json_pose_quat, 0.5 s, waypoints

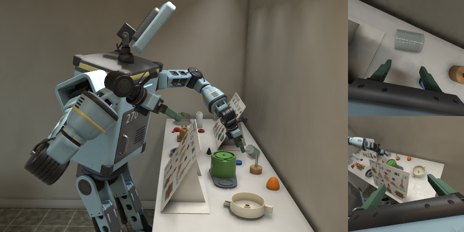R 346 -253 424, 43 71 -56, 86 -52 0, 110. L 454 499 59, 35 21 -91, 53 -85 1, 75. Base. Camera 787 -1248 714, -37 89 -26, 92 39 1
{"right": {"position": [0.346, -0.253, 0.424], "rotation": [0.229, -0.770, -0.434, -0.408], "gripper": 0.110}, "left": {"position": [0.454, 0.499, 0.059], "rotation": [0.053, -0.940, -0.272, -0.200], "gripper": 0.075}, "base": [0.000, 0.000, 0.000]}

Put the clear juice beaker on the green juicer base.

{"left": {"position": [0.477, 0.499, 0.088], "rotation": [0.053, -0.819, -0.542, -0.178], "gripper": 0.082}}
